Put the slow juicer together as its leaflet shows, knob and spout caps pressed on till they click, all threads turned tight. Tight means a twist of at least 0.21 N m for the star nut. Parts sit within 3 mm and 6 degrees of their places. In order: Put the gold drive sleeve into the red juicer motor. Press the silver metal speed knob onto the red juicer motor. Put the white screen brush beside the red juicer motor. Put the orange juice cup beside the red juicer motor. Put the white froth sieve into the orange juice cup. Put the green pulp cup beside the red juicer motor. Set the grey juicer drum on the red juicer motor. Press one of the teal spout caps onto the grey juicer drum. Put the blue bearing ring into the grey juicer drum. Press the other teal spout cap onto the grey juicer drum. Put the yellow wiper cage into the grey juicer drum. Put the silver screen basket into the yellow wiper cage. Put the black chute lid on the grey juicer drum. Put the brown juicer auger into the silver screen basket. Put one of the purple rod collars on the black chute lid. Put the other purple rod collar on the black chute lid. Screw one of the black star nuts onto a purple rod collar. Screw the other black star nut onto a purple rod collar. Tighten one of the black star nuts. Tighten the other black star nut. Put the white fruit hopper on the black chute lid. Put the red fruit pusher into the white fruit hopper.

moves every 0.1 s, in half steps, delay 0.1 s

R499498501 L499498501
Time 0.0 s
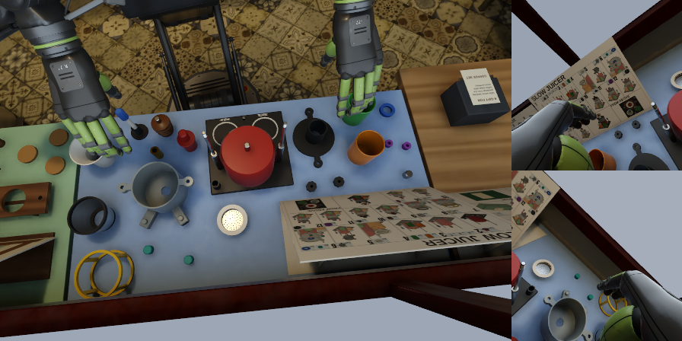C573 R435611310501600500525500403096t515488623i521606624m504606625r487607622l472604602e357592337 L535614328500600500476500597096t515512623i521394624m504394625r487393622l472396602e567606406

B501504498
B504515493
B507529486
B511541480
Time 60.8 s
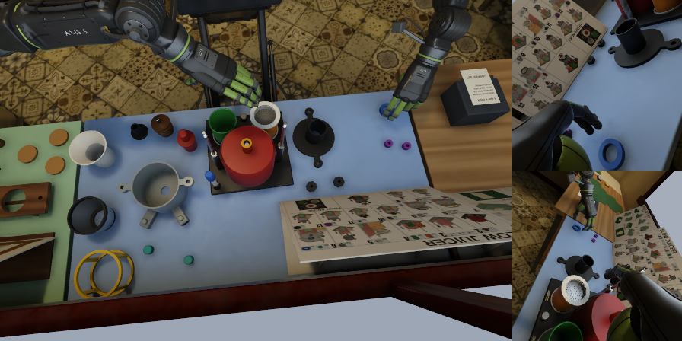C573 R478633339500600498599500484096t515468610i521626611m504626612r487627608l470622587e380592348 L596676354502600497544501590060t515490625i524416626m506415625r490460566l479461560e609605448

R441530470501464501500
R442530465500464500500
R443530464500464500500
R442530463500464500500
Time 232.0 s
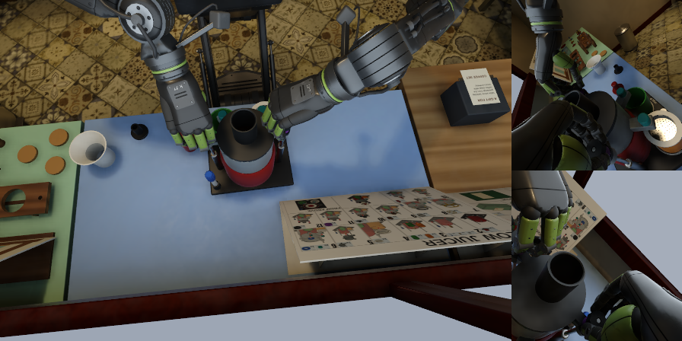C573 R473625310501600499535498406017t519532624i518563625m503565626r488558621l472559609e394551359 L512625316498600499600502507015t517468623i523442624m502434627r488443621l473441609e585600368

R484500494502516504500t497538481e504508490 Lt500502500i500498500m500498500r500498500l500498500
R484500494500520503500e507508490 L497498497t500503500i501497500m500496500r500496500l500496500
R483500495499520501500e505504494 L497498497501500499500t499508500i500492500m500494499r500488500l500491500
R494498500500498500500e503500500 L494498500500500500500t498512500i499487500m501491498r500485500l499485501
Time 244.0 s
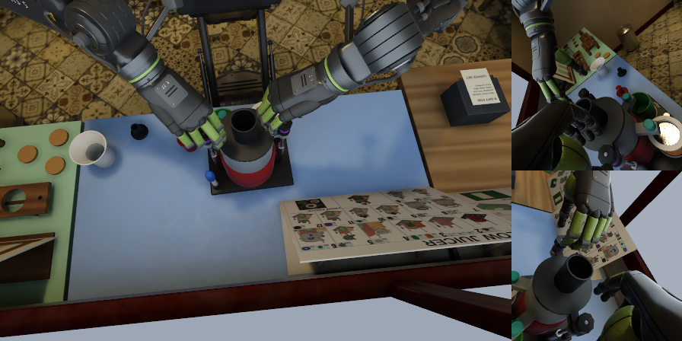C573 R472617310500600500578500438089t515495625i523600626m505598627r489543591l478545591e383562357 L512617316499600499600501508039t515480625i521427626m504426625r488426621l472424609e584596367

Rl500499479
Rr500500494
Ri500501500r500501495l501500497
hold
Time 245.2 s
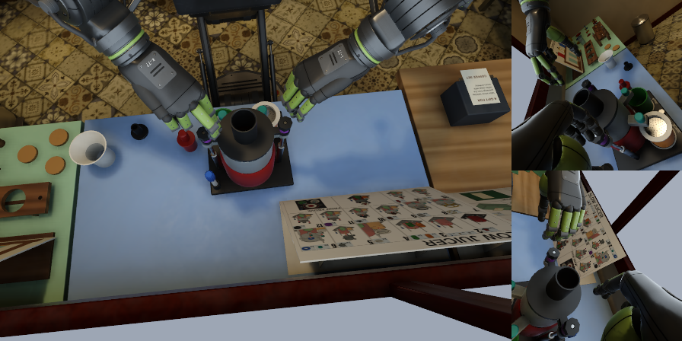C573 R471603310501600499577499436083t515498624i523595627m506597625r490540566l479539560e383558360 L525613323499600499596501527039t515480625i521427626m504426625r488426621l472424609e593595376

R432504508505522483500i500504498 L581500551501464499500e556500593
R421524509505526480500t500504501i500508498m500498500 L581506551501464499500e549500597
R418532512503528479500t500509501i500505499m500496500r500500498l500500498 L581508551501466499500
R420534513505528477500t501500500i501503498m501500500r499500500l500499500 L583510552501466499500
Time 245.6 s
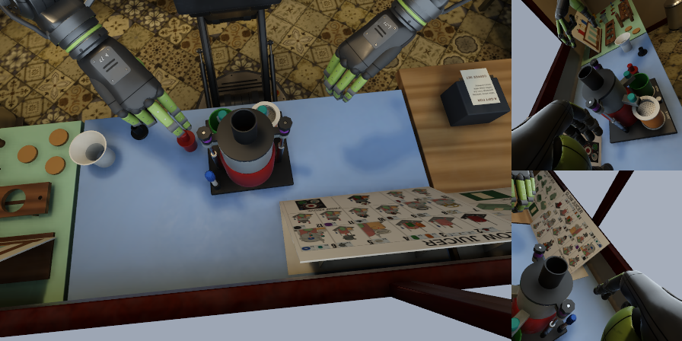C573 R457605312514599501564492424082t515500625i523598627m506595625r490540566l479539560e370564368 L543614334499600499586501552039t515480625i521427626m504426625r488426621l472424609e606596397

R421532514506528479500t500497499m500501500l500500501e436556560 L581516551503466500500
R421534514506528479500t500495499i500499499r500500501l500500501 L580524546503464500500
R423532513505526480500i500497500 L575532545501466499500
R421534512505528480500i500497500 L571538544500468497500
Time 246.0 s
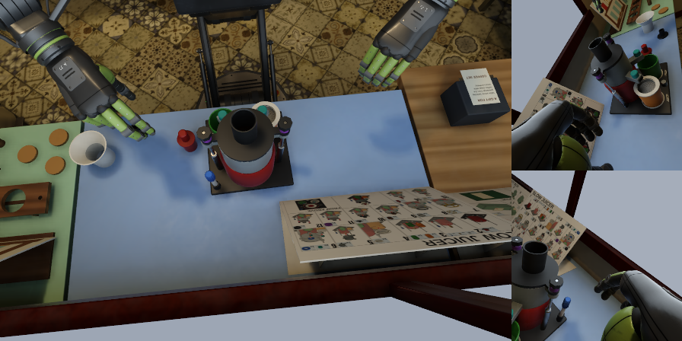C573 R440612314531595500545485412083t515499624i524598625m506595625r490540566l479539560e355577381 L561619344499600500569501572039t515480625i521427626m504426625r488426621l472424609e612598419

R420534513506528479500 L555532535501474499500
R423534513506526479500 L538522524500482500500
R421534512505528480500 L519512512500490500500
R421534512505528480500
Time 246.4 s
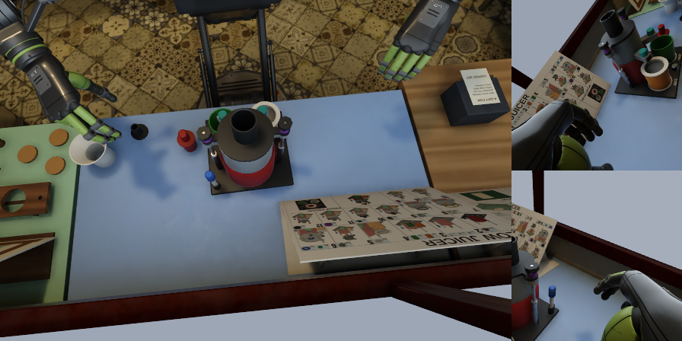C573 R423620317546589495523483404082t515499624i524595625m506595625r490540566l479539560e346596396 L572625351499600500555501583039t515480625i521427626m504426625r488426621l472424609e612599436

R421536512506528479500
R423534510506528479500 L501498499
R423534510505528480500
R424534511505526480500
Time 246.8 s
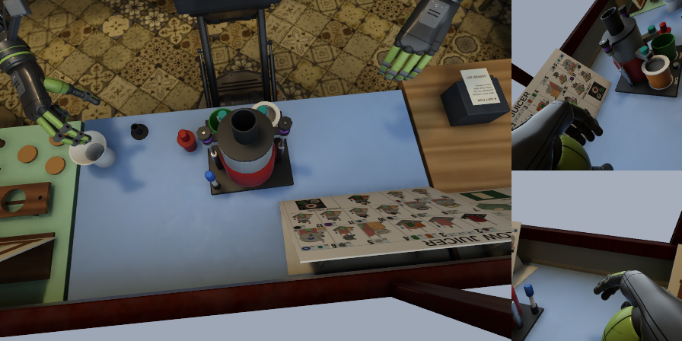C573 R406627319558581488499486401082t515499624i524595625m506595625r490540566l479539560e345613413 L572625351500600500555500584039t515480625i521427626m504426625r488426621l472424609e611599437

R423536513506526479500e517552564
R421534512506528479500e520548554
R423534510505528480500e522542550
R424536511505528480500e522534547
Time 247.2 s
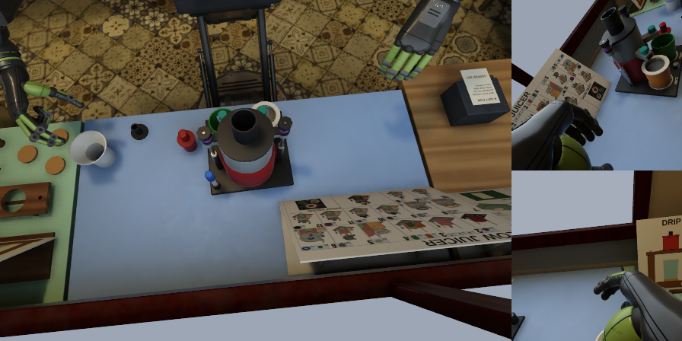C573 R389634321567571478477491403082t515499624i524595625m506595625r490540566l479539560e349624426 L572625351500600500555500584039t515480625i521427626m504426625r488426621l472424609e611599437

R430540511505526480500e521530539
R437544510505524483500e520526532
R456564506504516487500e518524525
R476584502501508493500e518526516
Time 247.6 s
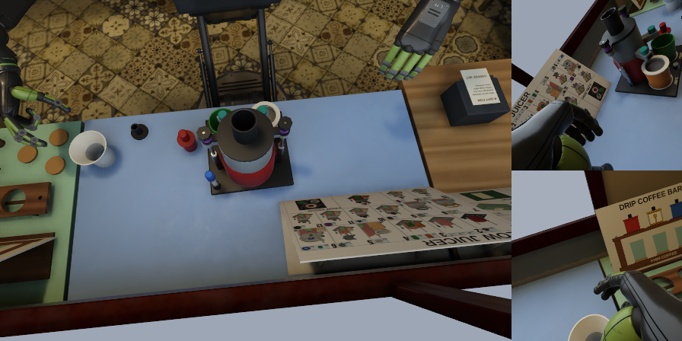C573 R375643323571562467458499409082t515499624i524595625m506595625r490540566l479539560e354631435 L572625351500600500555500584039t515480625i521427626m504426625r488426621l472424609e611598437

R492594500e517530508
R499596499e517532502
R501580499e514526499
R501554499e511520500
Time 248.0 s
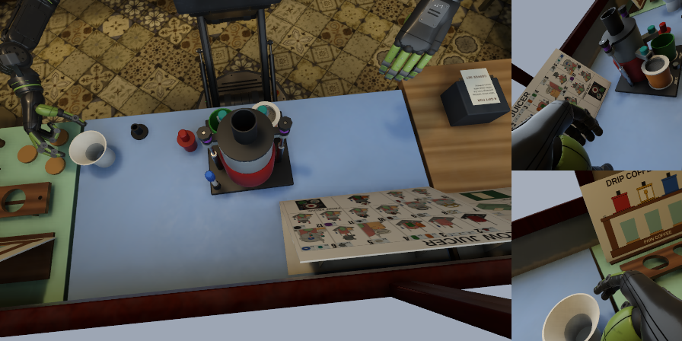C573 R373664323572561466457500410082t515499624i524595625m506595625r490540566l479539560e358637438 L572625351500600500555500584039t515480625i521427626m504426625r488426621l472424609e611599437

R500528500
hold
hold
hold
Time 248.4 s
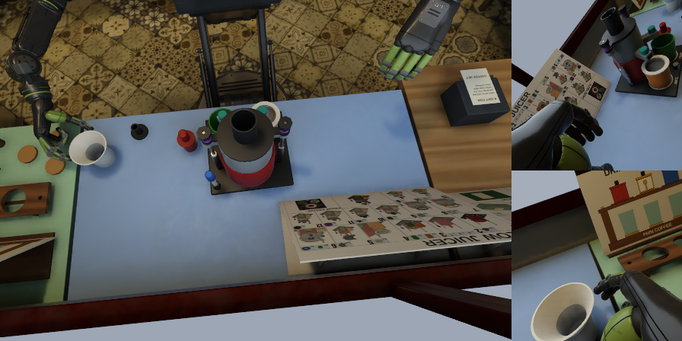C573 R373669324572561466457500410082t515499624i524595625m506595625r490540566l479539560e359640437 L572625351500600500555500584039t515480625i521427626m504426625r488426621l472424609e611599437

hold
hold
R501500496 L501500496
L501502496
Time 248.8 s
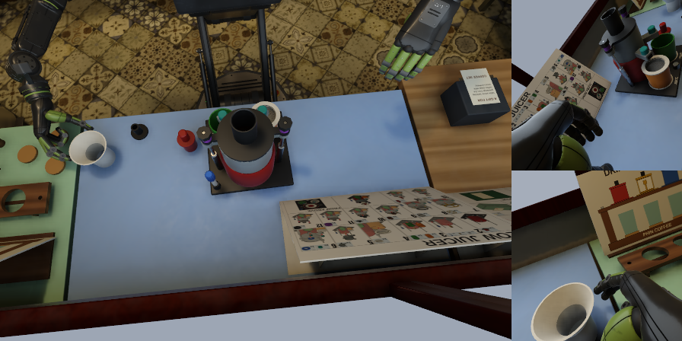C573 R373669324571561466457500410082t515499624i524595625m506595625r490540566l479539560e359640437 L572625351500600500555500584039t515480625i521427626m504426625r488426621l472424609e611599437

hold
R501498499
hold
R503500497t500506500i500495500m500495500
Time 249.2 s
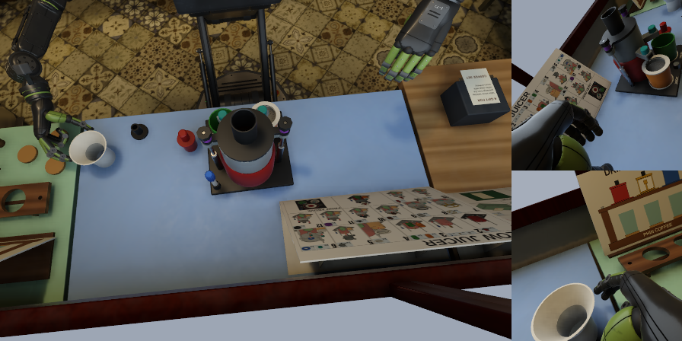C573 R373669323571561466457500410082t515499624i524595625m506595625r490540566l479539560e359640437 L572625350500600500555500584039t515480625i521427626m504426625r488426621l472424609e611599437

R515514492
R531526485501502501500t500506500i500495500m500495500
R536530482t500506500i500495500m500495500e505516486
R536528482500500500500t500506500i500495500m500495500e550578484
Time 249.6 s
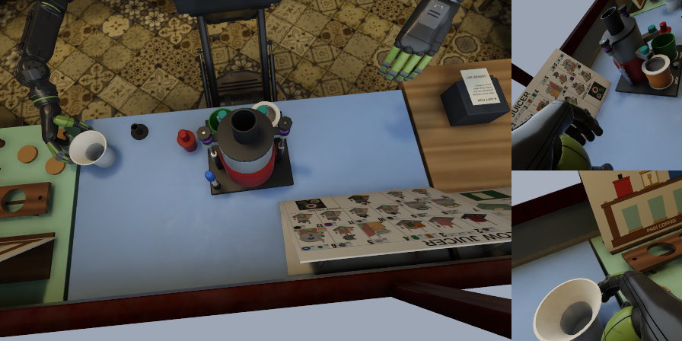C573 R377673321571562465456500410071t515504624i524590625m506590625r490540566l479539560e358640436 L572625351500600500555500584039t515480625i521427626m504426625r488426621l472424609e611599437

R535526483t500506500i500495500m500495500e577606479
R535520483499498499500t500505500i500495500m500495500e574588476
R524512489t500505500i500495500m500495500e543548483
Rt500504500i500495500m500495500e517518494
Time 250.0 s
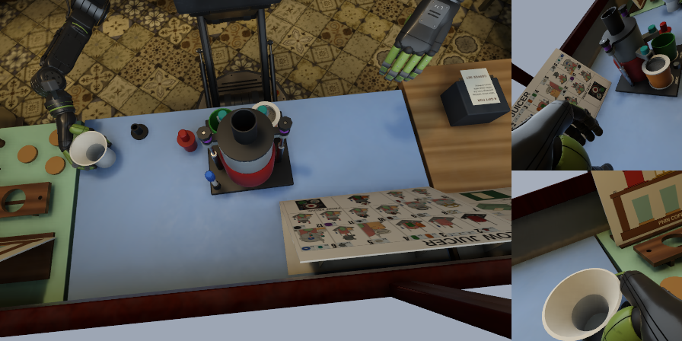C573 R384678318572561465457500410058t515511624i524584625m506584625r490540566l479539560e371657431 L572625350500600500555500584039t515480625i521427626m504426625r488426621l472424609e611598437

Rt500499500i500495500m500501500 L499498499
Rt500502500i500499500m500499500
Rt500509500i500497500m500496500r500500499l500500499
Rt500517499i499494500m500492499r500500497l501500497
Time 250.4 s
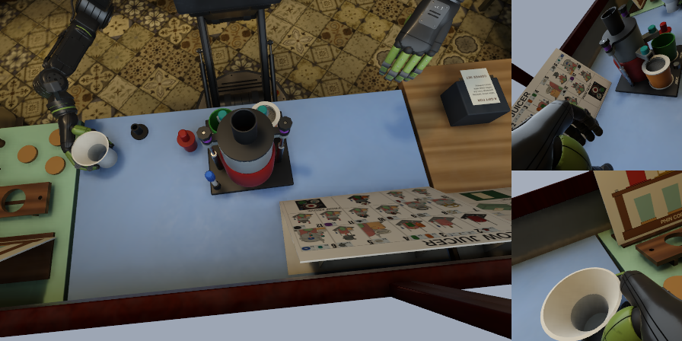C573 R385678318572561466457500410057t516511624i524581626m506583625r490540566l479539560e373659431 L572625350500600500555500584039t515480625i521427626m504426625r488426621l472424609e611599437

Rt500519498i499492499m500492498
Rt500519497i499491499m500490498r500500497
Rr500500497l501500497
hold
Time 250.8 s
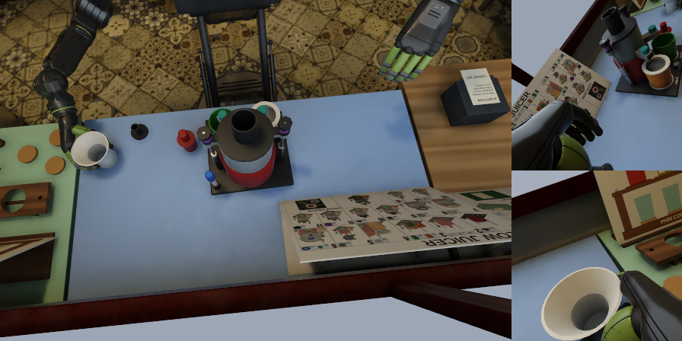C573 R385678318571561466457500410053t516513624i524581625m506582625r490540563l479539557e373659431 L572625350500600500555500584039t515480625i521427626m504426625r488426621l472424609e611599437

R499498499r500500497
R499488499r500500497l500500498e486486503
R500474500e470470505
R503446500e448444506
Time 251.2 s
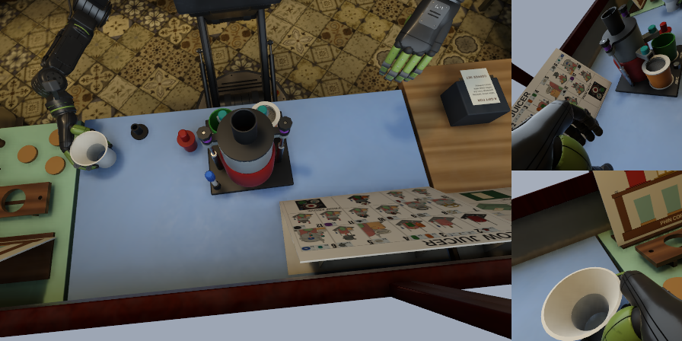C573 R384677318571561466457500410053t515513624i524581625m506582625r491540559l479539554e372658431 L572625350500600500555500584039t515480625i521427626m504426625r488426621l472424609e611599437

R508422500501498499500r500501498l500501498e434424504
R528410496501490499500e443432488
R549412494500482500500e461454472
R561414493500478500500t501518497r499501499l500501499
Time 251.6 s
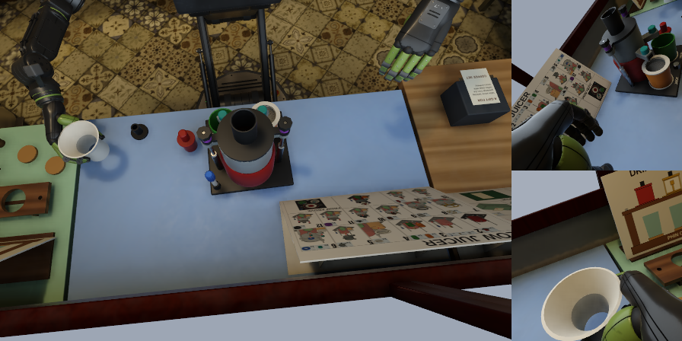C573 R389660317573561469461500408053t515513624i524581625m506582625r491540557l479540552e360645431 L572625350500600500555500584039t515480625i521427626m504426625r488426621l472424609e611599437

R566416493500476500500e457438458
R569418493500474500500e449408452
R570420492500474500500r500502499l500501500e453394445
R576422491500474500500e462392441
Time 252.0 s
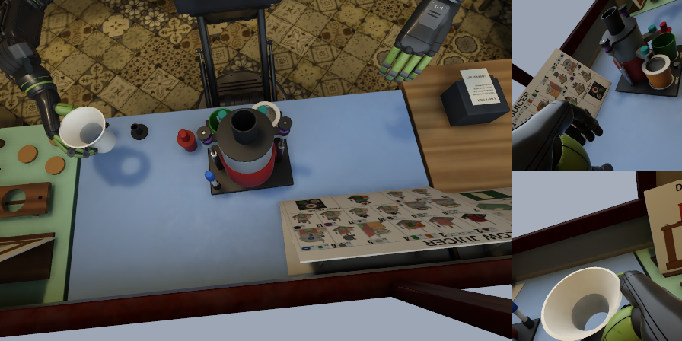C573 R404642316577561483479500402053t515513624i524581625m506582625r490541557l478541551e351631422 L572625350500600500555500584039t515480625i521427626m504426625r488426621l472424609e611599437

R580428493500474500500e476398434
R586436492500474500500e486408433
R590442491500476500500e499418425
R593446491501476499500e507426422
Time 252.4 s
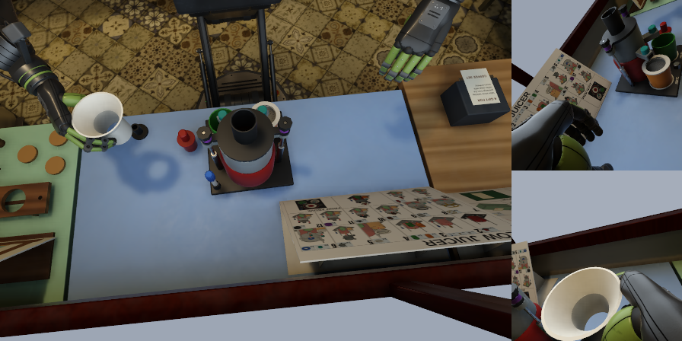C573 R423628315579561499498501400053t515513624i524581625m506582625r490543556l478542551e345608408 L572625350500600500555500584039t515480625i521427626m504426625r488426621l472424609e611599437

R593444491499476499500e514434420
R595444492499474499500e525442417
R593446494501474499500e534444417
R593444494500476500500e541442421
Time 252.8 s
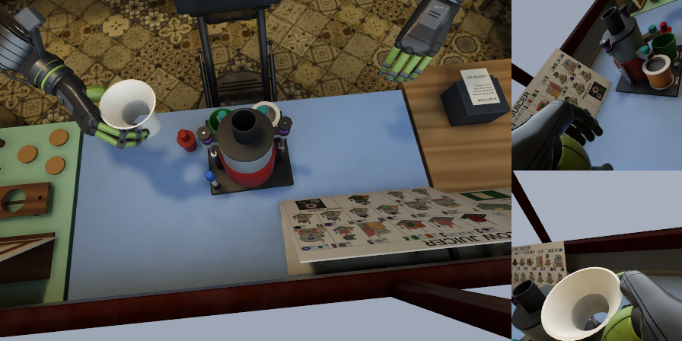C573 R444616314578561515518501402053t515513624i524581625m506582625r490543556l478542551e348594390 L572625350500600500555500584039t515480625i521427626m504426625r488426621l472424609e612599437

R595444492499476499500e548446422
R595452492499476499500e555454423
R597462492500476500500t502518498i499491499e561462423
R602476493500476500500e571472421
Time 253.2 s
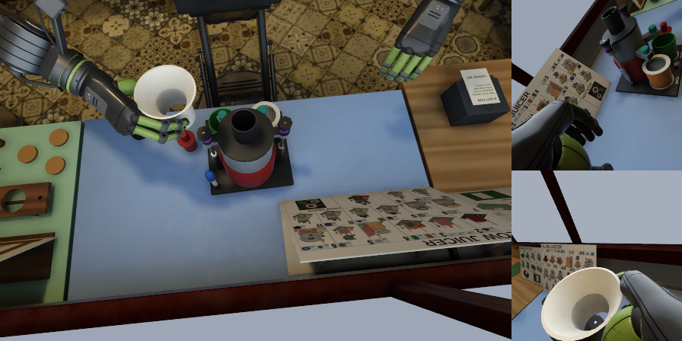C573 R465606313574561529536501407053t515513624i524581625m506582625r490543556l478542551e359582372 L572625350500600500555500584039t515480625i521427626m504426625r488426621l472424609e612599437

R604488493500476500500e575484422
R597500495500478500500e577494429
R586506495500480497500e568504441
R557510498500486497500
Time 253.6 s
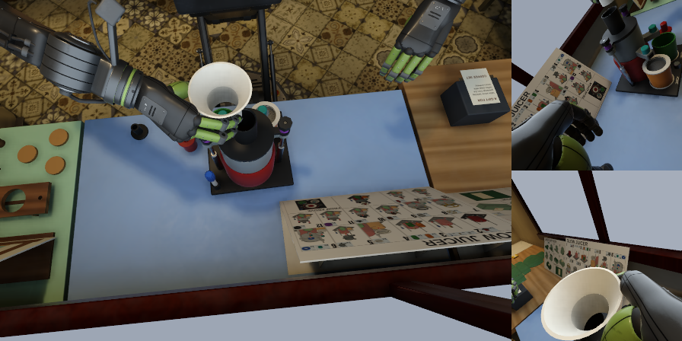C573 R487604312567561542552502415053t516513624i524580625m506582625r490543556l478542551e375578356 L572626350500600500555500584039t515480625i521427626m504426625r488426621l472424609e611598437

R527512500
R504508501
hold
hold
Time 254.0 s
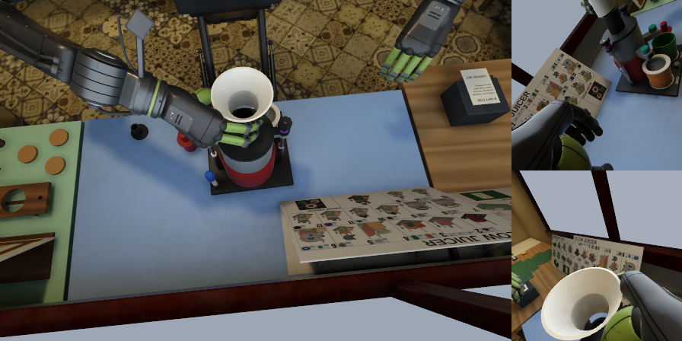C573 R493607312566560545556501417053t516513624i524580625m506582625r490543556l478542551e382579350 L572626350500600500555500584039t515480625i521427626m504426625r488426621l472424609e611598437

hold
hold
hold
R496496504
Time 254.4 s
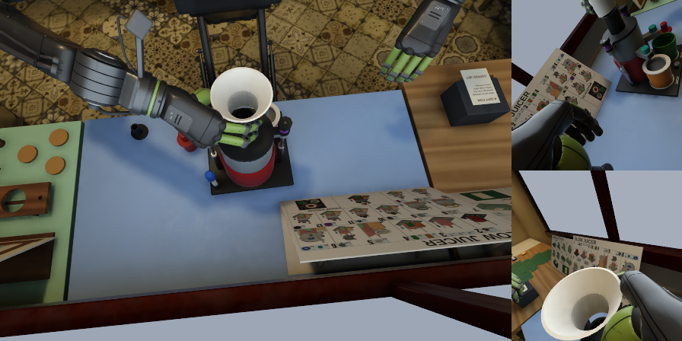C573 R493607312566560545556501417053t516513624i524580625m506582625r490543556l478542551e381579350 L572626350500600500555500584039t515480625i521427626m504426625r488426621l472424609e611598437

hold
R496496504
hold
hold
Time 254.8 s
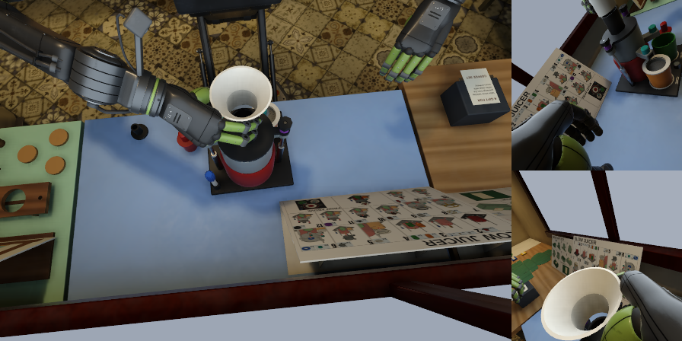C573 R493606312566560545556501417053t516513624i524580625m506582625r490543556l478542551e381579350 L572626350500600500555500584039t515480625i521427626m504426625r488426621l472424609e611598437

hold
R496502502499498501500
R494506503497498500500
R496508502499498499500
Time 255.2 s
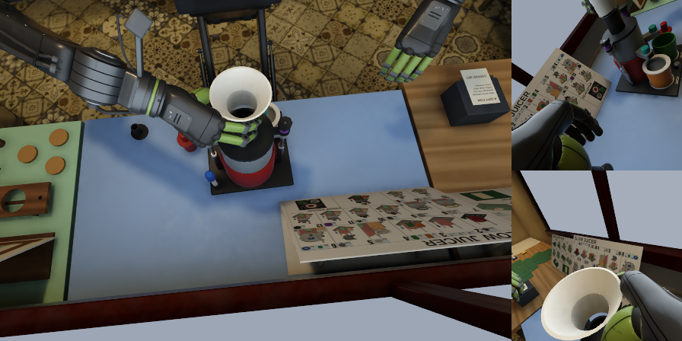C573 R492607312565561545557501418053t516513624i524580625m506582625r490543556l478542551e381579350 L572626350500600500555500584039t515480625i521427626m504426625r488426621l472424609e611598437

R496508502
R497508503t500518497
R497508503
hold
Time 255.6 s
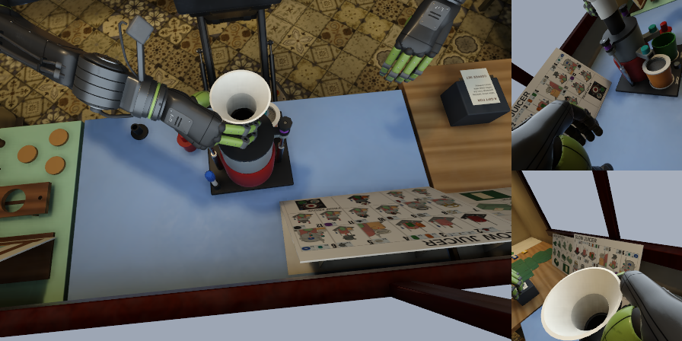C573 R492609312565561546557501418053t516513624i524580625m506582625r490543556l478542551e381581350 L572626350500600500555500584039t515480625i521427626m504426625r488426621l472424609e611598437

hold
hold
R497508503
R497520503
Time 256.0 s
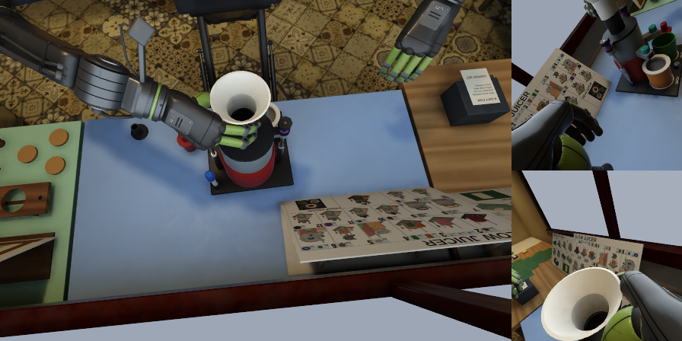C573 R492610312565561546557500418053t515513624i524580625m506582625r490543556l478542551e381581350 L572626350500600500555500584039t515480625i521427626m504426625r488426621l472424609e611598437

R497532500
R497542500
R497544503
R497540503
